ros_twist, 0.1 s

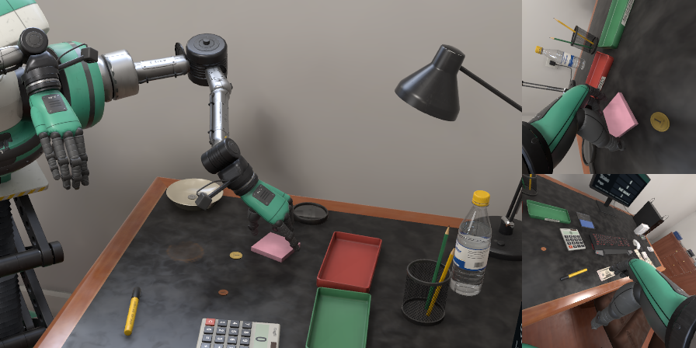R 469 45 274, 0 0 -100, 100 0 0, 96, tips 15 -12 123, 21 106 124, 4 106 125, -13 107 122, -28 104 102. L 523 468 26, -16 34 -93, -91 -41 1, 61, tips 15 5 124, 15 -98 125, 6 -43 74, -10 -40 66, -21 -39 60. Camera 1802 -448 986, -73 50 -46, 55 84 4

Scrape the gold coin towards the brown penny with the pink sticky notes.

right_twist: {linear: {x: 0.000, y: 0.000, z: 0.000}, angular: {x: 0.00, y: 0.00, z: 0.00}}
right_gripper: {position: 0.096}
right_thumb: {thumb_x: 0.000, thumb_y: 0.000, thumb_z: 0.000}
right_index: {index_x: 0.000, index_y: 0.000, index_z: 0.000}
right_middle: {middle_x: 0.000, middle_y: 0.000, middle_z: 0.000}
right_ring: {ring_x: 0.000, ring_y: 0.000, ring_z: 0.000}
right_little: {little_x: 0.000, little_y: 0.000, little_z: 0.000}
left_twist: {linear: {x: 0.000, y: 0.008, z: -0.026}, angular: {x: 0.00, y: 0.00, z: 0.00}}
left_gripper: {position: 0.061}
left_thumb: {thumb_x: 0.000, thumb_y: 0.000, thumb_z: 0.000}
left_index: {index_x: 0.000, index_y: 0.000, index_z: 0.000}
left_middle: {middle_x: 0.000, middle_y: 0.000, middle_z: 0.000}
left_ring: {ring_x: 0.000, ring_y: 0.000, ring_z: 0.000}
left_little: {little_x: 0.000, little_y: 0.000, little_z: 0.000}
